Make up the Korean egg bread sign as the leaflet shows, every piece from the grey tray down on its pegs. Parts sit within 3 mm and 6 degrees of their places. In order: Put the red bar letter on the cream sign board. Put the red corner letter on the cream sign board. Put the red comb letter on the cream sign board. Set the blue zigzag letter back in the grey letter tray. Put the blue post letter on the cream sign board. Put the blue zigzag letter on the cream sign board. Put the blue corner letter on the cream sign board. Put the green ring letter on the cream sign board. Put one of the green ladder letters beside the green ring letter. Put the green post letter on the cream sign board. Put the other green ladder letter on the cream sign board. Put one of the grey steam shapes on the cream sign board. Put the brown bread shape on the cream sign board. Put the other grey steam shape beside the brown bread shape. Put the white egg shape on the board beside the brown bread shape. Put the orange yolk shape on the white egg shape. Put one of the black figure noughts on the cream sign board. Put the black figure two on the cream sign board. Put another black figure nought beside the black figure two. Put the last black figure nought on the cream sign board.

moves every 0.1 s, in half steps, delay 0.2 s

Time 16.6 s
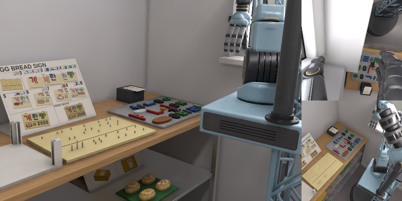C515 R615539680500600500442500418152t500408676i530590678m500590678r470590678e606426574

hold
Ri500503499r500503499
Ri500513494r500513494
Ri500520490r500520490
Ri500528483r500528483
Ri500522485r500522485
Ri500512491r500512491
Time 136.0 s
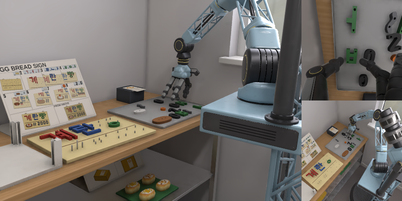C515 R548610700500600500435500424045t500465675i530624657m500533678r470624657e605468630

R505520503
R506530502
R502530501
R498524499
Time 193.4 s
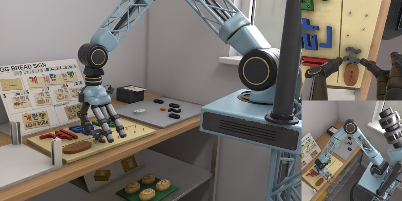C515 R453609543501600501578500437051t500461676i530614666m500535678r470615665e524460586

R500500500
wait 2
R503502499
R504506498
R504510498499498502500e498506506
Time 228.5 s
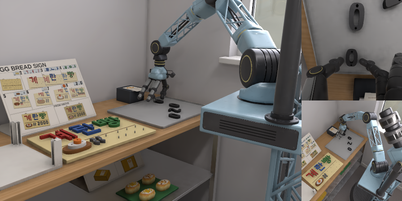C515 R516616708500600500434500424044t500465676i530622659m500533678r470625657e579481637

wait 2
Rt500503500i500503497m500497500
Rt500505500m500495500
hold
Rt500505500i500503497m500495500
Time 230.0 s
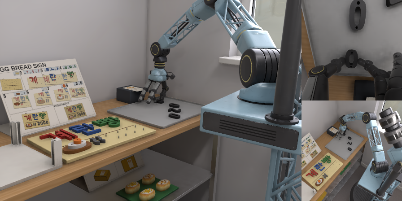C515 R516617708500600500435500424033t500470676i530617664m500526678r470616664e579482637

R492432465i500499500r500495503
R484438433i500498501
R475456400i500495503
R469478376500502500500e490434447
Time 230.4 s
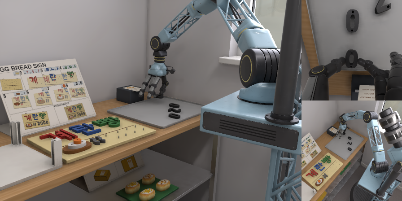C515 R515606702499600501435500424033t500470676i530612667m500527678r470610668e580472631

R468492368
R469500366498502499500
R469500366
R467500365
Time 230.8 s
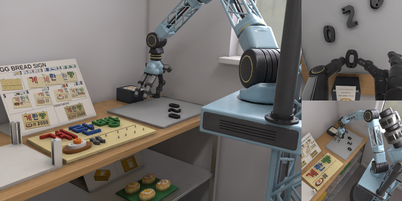C515 R509603677499600501434501425033t500470676i530608669m500527678r470609669e577459620

R467500365
R469502366498502499500
R466500367
R467500365499502502500
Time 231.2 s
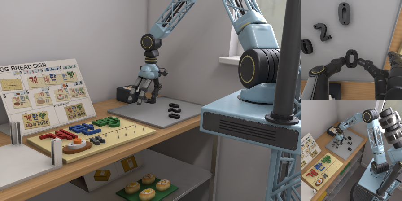C515 R502603650500600501433501426033t500470676i530608669m500527678r470609669e570450608

R469500366
R470502367
R469500366498502499500
R467502365
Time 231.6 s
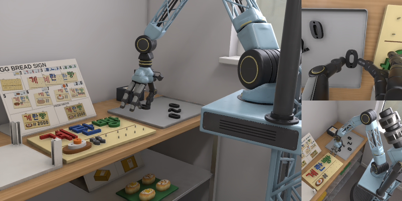C515 R496604623499600501432501426033t500470676i530608669m500527678r470609669e563443596

R467500365
R468502371e464488450
R471504377500502500500e464492453
R475512392e463498459
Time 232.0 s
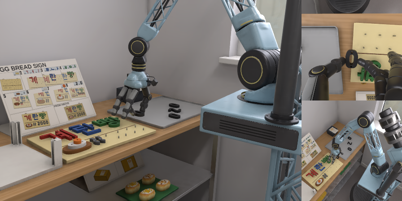C515 R489604596500600502431501427033t500470676i530608669m500527678r470609669e554439584

R478518412e461502465
R486524439e463508479
R494528467e467512494
R497526486e476512503
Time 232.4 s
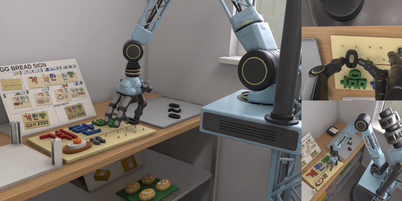C515 R485607578500600502431501428033t500470676i530608669m500527678r470609669e546440576

Re491508503
hold
R499498502499500502500
R499500502
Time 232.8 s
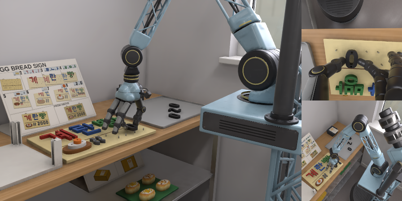C515 R485610576500600502431501428033t500470676i530608669m500527678r470609669e543441576

hold
hold
R501502503498500499500
R499506504
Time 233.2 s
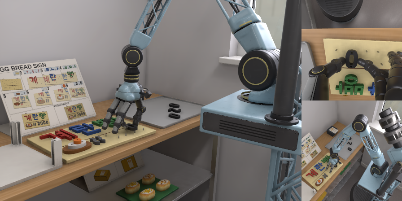C515 R485610576499600501431500428033t500470676i530608669m500527678r470609669e544441577

R499510504498500499500
R499510502
R500510500
R500510500
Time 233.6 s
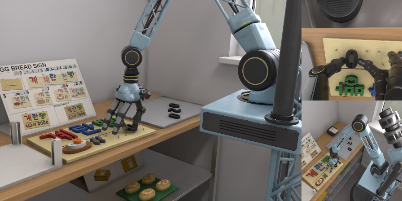C515 R484612577500600500431500428033t500470676i530608669m500527678r470609669e543443579

R500510500
R500508500
hold
hold
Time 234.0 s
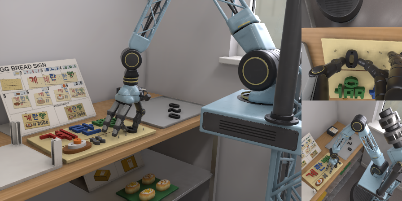C515 R484614577500600500431500428033t500470676i530608669m500527678r470609669e541444579

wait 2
Rt500502500m500497500
Rt500499500m500499500
R500500500m500501500
R500500500t500499500
Rt500499500m500502500
R502496501t500498500
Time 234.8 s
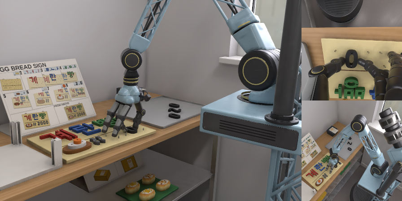C515 R484614577500600500431500428036t500469676i530608669m500528678r470609669e541444579

R502478501t500494500i500501499m500506500r500501499
R504460508500502500500t500491500i500508494m500509500r500508495
R519450533500512500500t500490500i500512492m500511500r500512492
R538456565498524499500t500489500i500511492m500511500r500512491
R556470595498536499500i500509493r500507494
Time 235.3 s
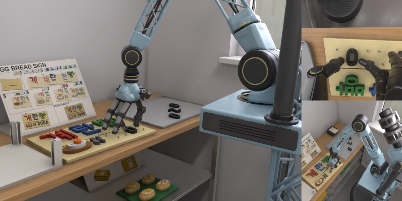C515 R485609578500600500430500428048t500463676i530612666m500535678r470614666e547440578

R568486613500542500500r500504497
R572496621500544500500i500504497r500505496
R573500623500546500500
R571500625500546500500
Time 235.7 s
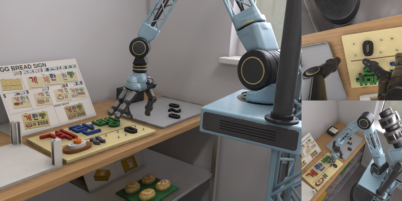C515 R496604597500600500414500448066t500454676i530623658m500543678r470622660e559437583

R572502623501546498500
R572500623501544498500
R574500622500544500500
R572500623500546500500
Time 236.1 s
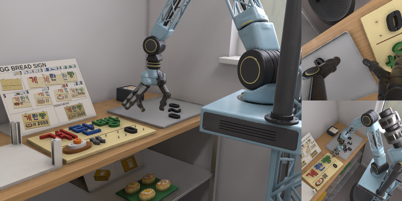C515 R511604622500600499402500478066t500454676i530625657m500543678r470623658e567439590

R572500621501546498500
R568504616501542498500
R564506608503540499500
R554514591503534499500
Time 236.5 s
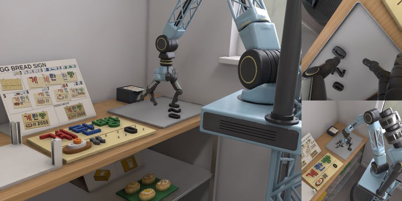C515 R525604646500600499400500510066t500454676i530625657m500543678r470623658e574442599

R541522570503526500500
R524530543501516498500
R512530521502508501500
R503520507
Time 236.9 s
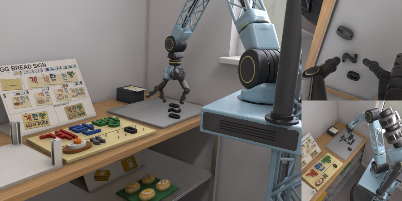C515 R535607663500600499405500531066t500454676i530625657m500543678r470623658e576447606

hold
R498500499501500498500
hold
hold
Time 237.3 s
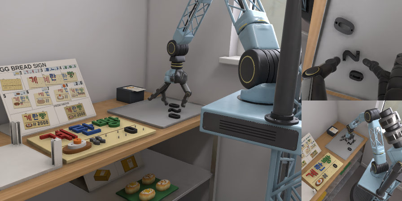C515 R536611665500600499406500533066t500454676i530625657m500543678r470623658e575448608

hold
R504508498
R503518495501500503500
R503528495
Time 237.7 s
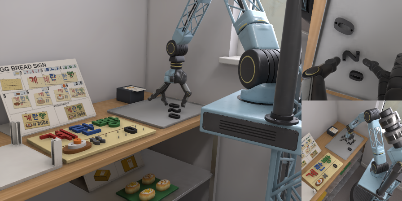C515 R536611665500600500406500533066t500454676i530625657m500543678r470623658e575449608

R501530498
R500526500
R499518502
hold
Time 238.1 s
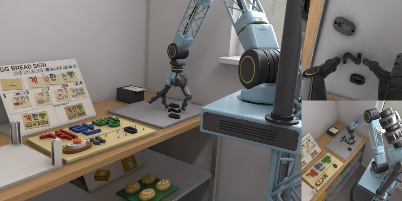C515 R537616664499600500406499533066t500454676i530625657m500544678r470623658e574451611

R500504500
hold
Rm500501500
hold
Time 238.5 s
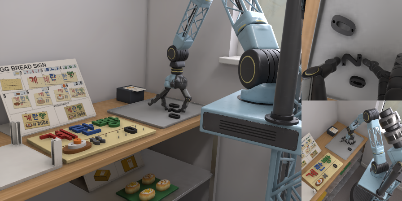C515 R536617664499600500406500533066t500454676i530625657m500543678r470623658e574452611

Rt500504500m500497500
Rt500505500m500495500
hold
Rt500505500m500495500
Rt500505500m500495500
Rt500505500
Rt500505500
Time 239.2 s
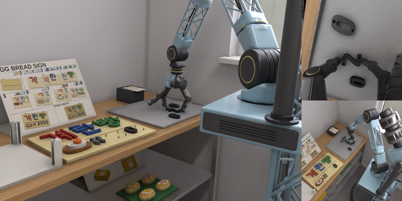C515 R537617664500600500406500533058t500456676i530625657m500538678r470623658e574452611

Rt500503499m500497499r500501499
Rt500504499i500496503m500494499r500498502
Ri500494505r500496504
Ri500494505r500495504
Ri500492506r500495504
R501494498i500492506r500496503
R501476498r500496503
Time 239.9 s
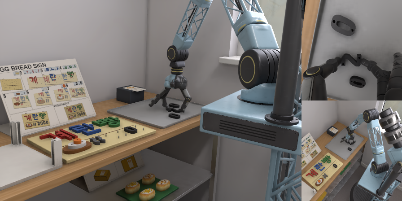C515 R537617664499600500406500533056t500457676i530617663m500537678r470617663e574452611

R495452489502492501500i500495503r500496503
R484434474502480501500
R465438449500462500500i500497502r500497502
R452456425500444500500
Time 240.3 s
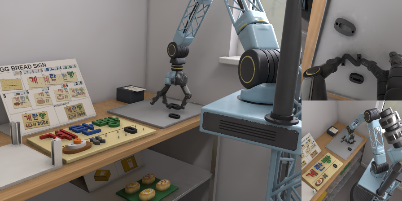C515 R535609662499600501404499527056t500457676i530610668m500537678r470613666e576447606

R441476410500434500500e503476468
R438490403500430500500
R436498402498430499500i500499500r500498501
R436500402498430499500
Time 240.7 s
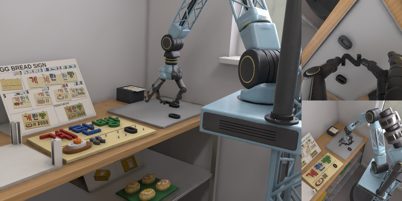C515 R525603645499600501401499485056t500457676i530609669m500537678r470611668e576441598

R436500402500430500500
R438500403500430500500r500498501
R438502403500430500500
R438500403498430499500
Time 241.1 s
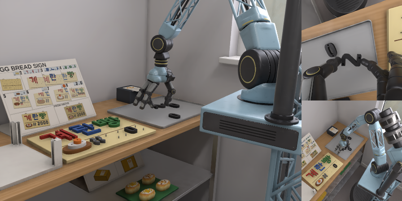C515 R512603626499600501420500440056t500457676i530608669m500537678r470609669e572439594

R438500403498430499500
R438500403499430502500
R436502402499430502500
R436500402500430500500
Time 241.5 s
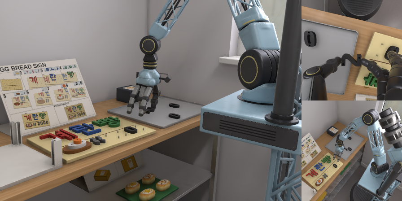C515 R499603606500600500459500409056t500457676i530608669m500537678r470607670e566440592

R435500404500430500500
R438500403500430500500
R438500403499430502500
R436500402499430502500e457526509
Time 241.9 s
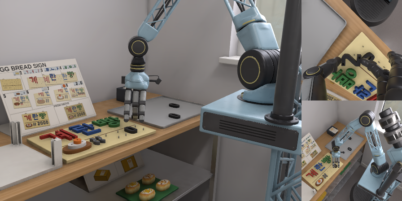C515 R487603587500600500507500400056t500457676i530608669m500537678r470607670e558442591

R439500406500434500500
R444504412500438500500
R452510422500444500500
R460520435499452502500
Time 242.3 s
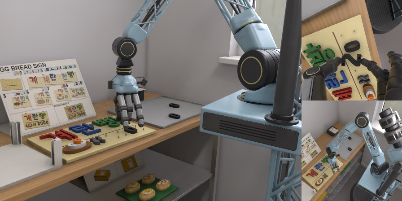C515 R475603568500600500552500414056t500457676i530608669m500537678r470607670e548447592

R470526455499466502500
R483528476499482502500
R494522491500492500500
R499512497
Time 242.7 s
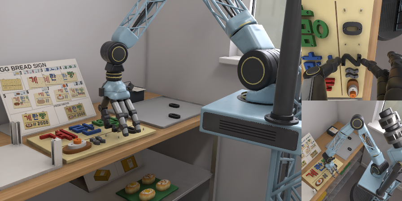C515 R468608559499600500572500430056t500457676i530608669m500537678r470607670e539453593

hold
R500500500
hold
hold
R501504498
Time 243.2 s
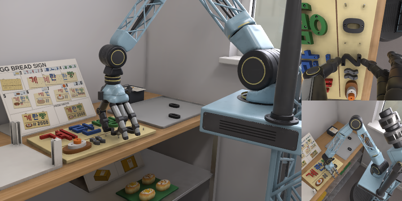C515 R468609558500600500573500431056t500457676i530608669m500537678r470607670e538454593

R504508498
R502512497
R501512498
R501512498
R502512501501500498500
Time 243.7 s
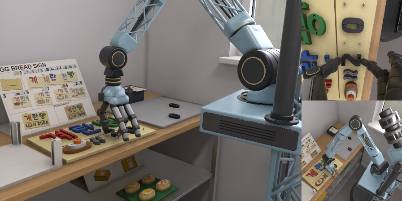C515 R468611558499600500573500431056t500457676i530608669m500537678r470607670e536455593

R502510501
R500510500
hold
hold
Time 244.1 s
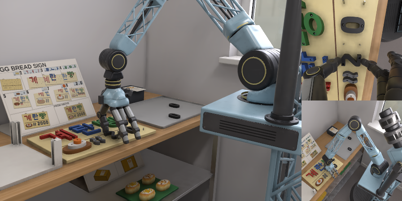C515 R468613558500600500573500431056t500457676i530608669m500537678r470607670e535456593

hold
Rt500503500m500496500
R500500500t500501500m500499500
R500498500t500499500m500501500
hold
Rt500499500m500501500
R500496500t500499500m500501500
R500480500t500497500m500503500
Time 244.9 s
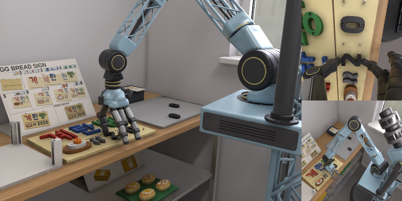C515 R468614558500600500573500431059t500456676i530608669m500538678r470607670e535456593

R504464505t500496500i500502499m500504500r500502499
R517452529t500498500i500509494m500505500r500509494
R530454558500502500500i500512492r500513491
R546466588498504499500i500512492r500512491
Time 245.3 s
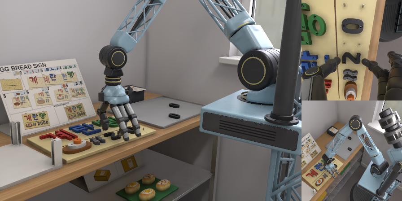C515 R470608559500600501573500431065t500453676i530610668m500542678r470610668e540453592

R557482608498504499500i500508493r500509493e581486544
R563496617500504500500i500505496e582492547
R563500619500504500500i500504497r500503497
R564500618500504500500i500503497
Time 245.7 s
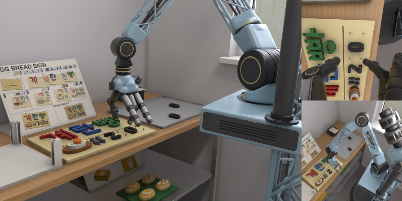C515 R480603579500600500571500430067t500453676i530620661m500543678r470624658e556449600

R563500619500504500500i500502498r500501499
R564500618500504500500
R563500617501504498500i500501499
R563500617501504498500
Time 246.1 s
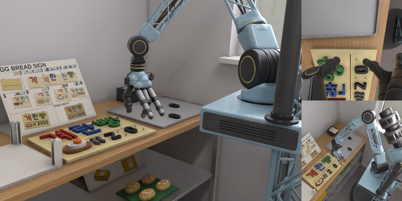C515 R493603603500600499569500428067t500453676i530624657m500544678r470622660e572449607

R564502618501504498500
R565502621502504501500
R563500619502504501500
R564500618500504500500e566522531
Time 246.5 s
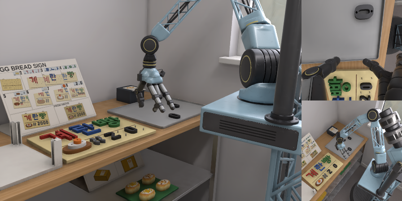C515 R505603626500600499567500426067t500453676i530624657m500544678r470623659e585451614

R563500617501506498500e563526532
R564502618e557528530
R563500617503504500500
R563500617502504501500
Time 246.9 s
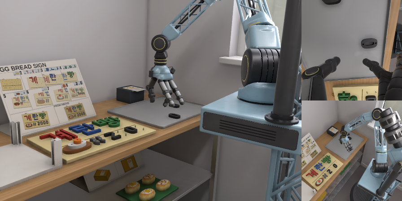C515 R518603650500600499565500424067t500453676i530624657m500544678r470623659e599457620

R563500617500504500500
R560504610501504498500
R552508600503504500500
R543518581
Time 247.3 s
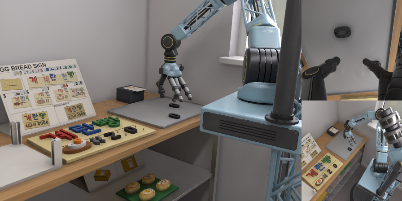C515 R531604673500600499563499423067t500453676i530624657m500544678r470623659e608463626

R534526563
R520530538500502500500
R507528517
R502518504
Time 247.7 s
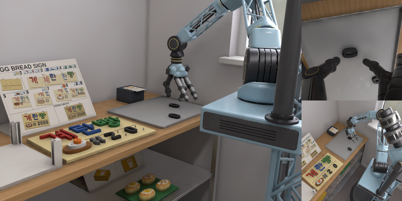C515 R538608687499600499562500422067t500453676i530624657m500544678r470623659e612470630

R500508500503500500500
R500500500
hold
hold
